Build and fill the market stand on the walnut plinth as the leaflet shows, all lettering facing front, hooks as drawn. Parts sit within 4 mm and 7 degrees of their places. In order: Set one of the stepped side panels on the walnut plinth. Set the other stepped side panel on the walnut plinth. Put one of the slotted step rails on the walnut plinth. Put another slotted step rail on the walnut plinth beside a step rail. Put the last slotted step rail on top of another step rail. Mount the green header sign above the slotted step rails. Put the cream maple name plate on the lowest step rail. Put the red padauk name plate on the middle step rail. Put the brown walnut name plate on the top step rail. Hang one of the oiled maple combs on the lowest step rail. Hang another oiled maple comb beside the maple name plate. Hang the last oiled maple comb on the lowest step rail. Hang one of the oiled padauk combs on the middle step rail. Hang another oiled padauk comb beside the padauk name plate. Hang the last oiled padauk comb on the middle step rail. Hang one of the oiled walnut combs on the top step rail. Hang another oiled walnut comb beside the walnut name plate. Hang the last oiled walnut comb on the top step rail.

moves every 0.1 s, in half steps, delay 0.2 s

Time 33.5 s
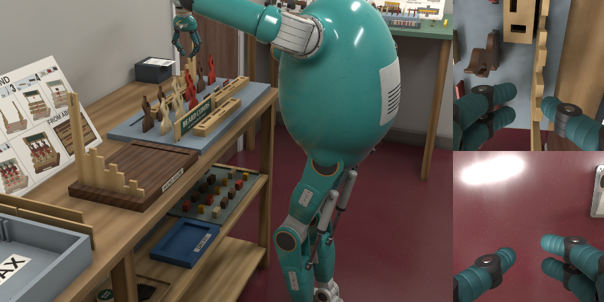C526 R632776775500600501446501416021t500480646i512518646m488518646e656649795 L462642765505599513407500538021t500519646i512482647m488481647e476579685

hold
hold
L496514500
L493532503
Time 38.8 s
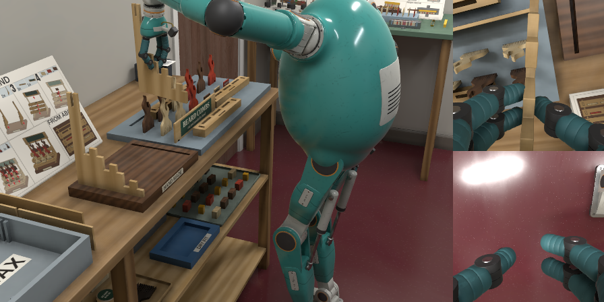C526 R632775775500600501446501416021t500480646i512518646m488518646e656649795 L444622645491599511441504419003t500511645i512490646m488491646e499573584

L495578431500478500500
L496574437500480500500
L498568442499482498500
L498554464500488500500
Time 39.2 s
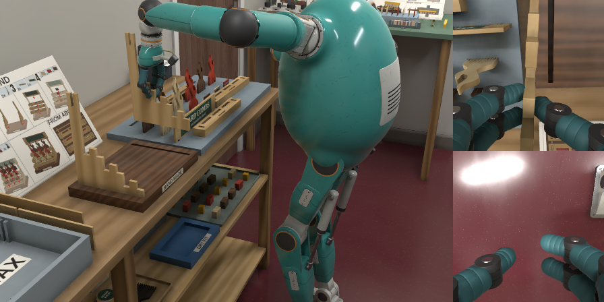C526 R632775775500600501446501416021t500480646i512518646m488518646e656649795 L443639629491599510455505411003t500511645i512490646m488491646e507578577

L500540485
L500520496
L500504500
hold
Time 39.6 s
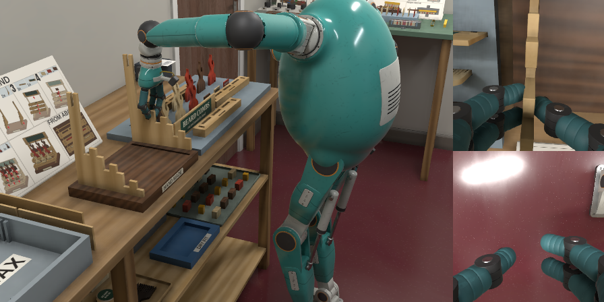C526 R632775775500600501446501416021t500480646i512518646m488518646e656649795 L443648624490599509460505409003t500511645i512490646m488491646e509578576

hold
L497506503498498501500
L493512505
L495512504498498501500
L498508501
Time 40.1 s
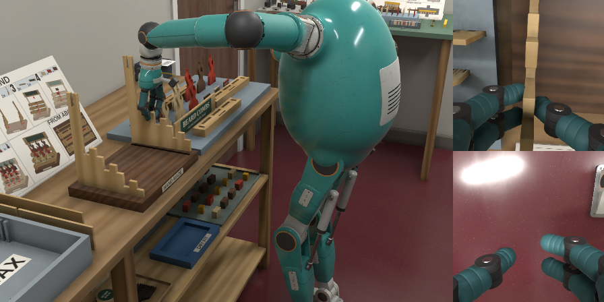C526 R632775775500600501446501416021t500480646i512518646m488518646e656649795 L442650625490599508460504408003t500511645i512490646m488491646e508578577

L499504498
L499502498
L499500498
L499500498
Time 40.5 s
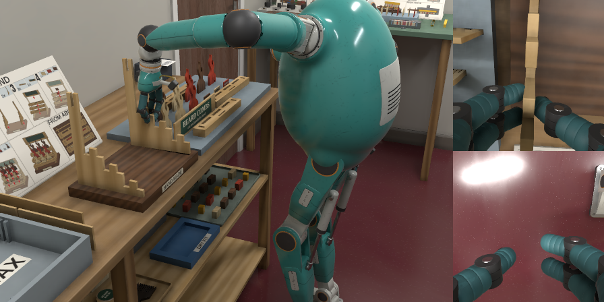C526 R632775775500600501446501416021t500480646i512518646m488518646e656649795 L442651625490599508461503408003t500511645i512490646m488491646e507578577

L498500496
L499502498
hold
L502504504501500502500
hold
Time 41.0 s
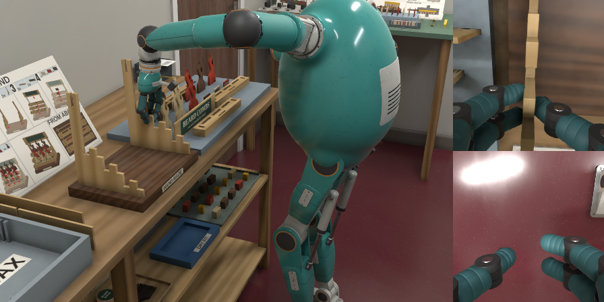C526 R632775775500600501446501416021t500480646i512518646m488518646e656649795 L442651624490599508461503408003t500511645i512491646m488491646e507578577

L503502501501500502500
L502502499501500502500
hold
hold
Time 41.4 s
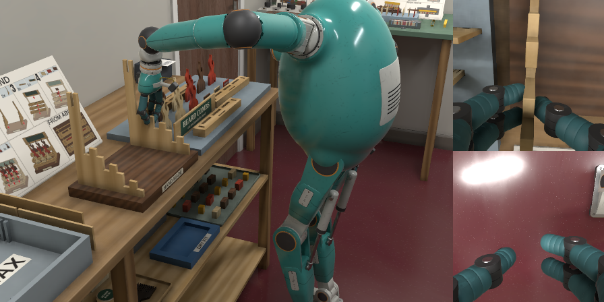C526 R632775775500600501446501416021t500480646i512518646m488518646e656649795 L442652625488599508461503408003t500511645i512491646m488491646e508578577

hold
L500504500
L500510500
L500514500
L502514499t500484492i500514493m500513494
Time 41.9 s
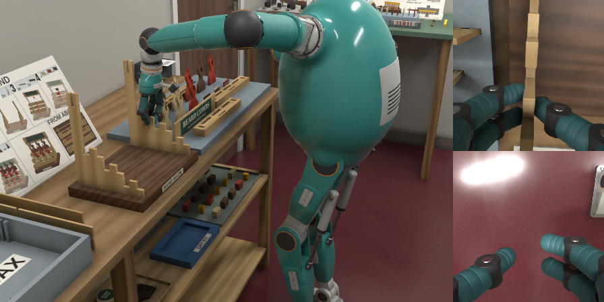C526 R632775775500600501446501416021t500480646i512518646m488518646e656649795 L442653625488599509461503408003t500511645i512490646m488491646e508578577

Lt500494498i500505498m500504498
Lt500501500i500499500m500499500
Lt500502500i500498500m500498500
Lt500503500i500497500m500497500
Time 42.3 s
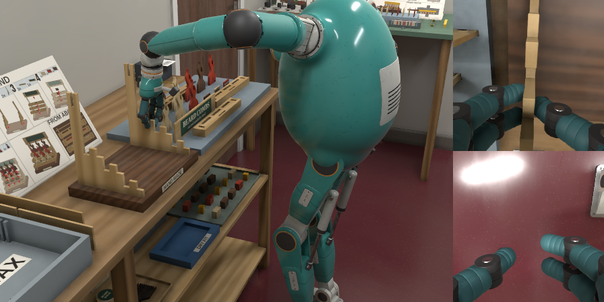C526 R632776775500600501446501416021t500480646i512518646m488518646e656649795 L442655625488599509461503408005t500511645i512490647m488490646e507578577

Lt500504500i500496500m500496500
Lt500507500i500494500m500494500
Lt500505500
hold
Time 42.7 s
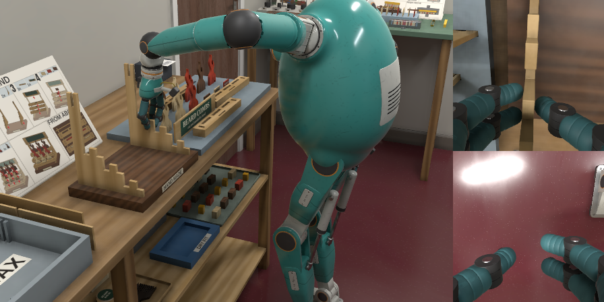C526 R632776775500600501446501416021t500480646i512518646m488518646e656649795 L442655625488599508461503408013t500515645i512486647m488486646e507578577

hold
L500498500
L500482500
L500462500t500504500i500495500m500495500
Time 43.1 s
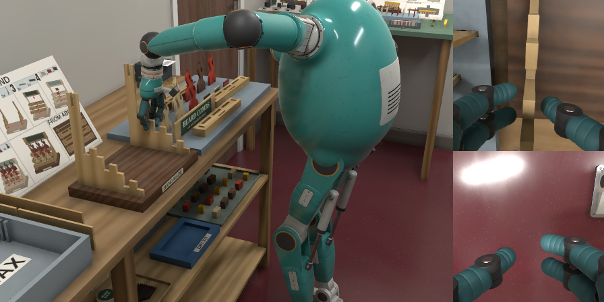C526 R632775775500600501446501416021t500480646i512518646m488518646e656649795 L442655625488599508461503408020t500519645i512482647m488482646e507578577

L500444500t500513500i500487500m500487500e513508490
L500430500t500520500i500480500m500480500
L501416502500502500500t500525500i500475500m500475500
L506410508500506500500t500527500i500473500m500473500
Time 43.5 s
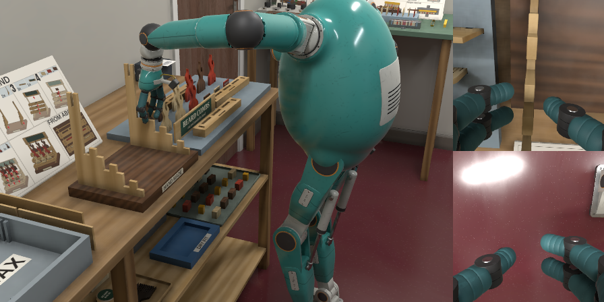C526 R632775775500600501446501416021t500480646i512518646m488518646e656649795 L442646625488599509461503408036t500527645i512474647m488474647e510579576

L519430531498516501500t500526500i500472500m500474500
L533462553496528500500t500521500i500478499m500477499
L541488568497536497500m500486499
L542500569497536497500i500494499
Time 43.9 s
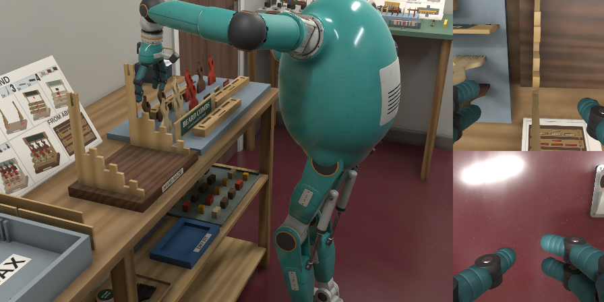C526 R632775775500600501446501416021t500480646i512518646m488518646e656649795 L445629629488599509453502412101t500560646i512441648m488442647e509578576

L542506569497536499500t500503500
L542506571497538499500
L543504569497538499500t500501500
L543506569496536500500
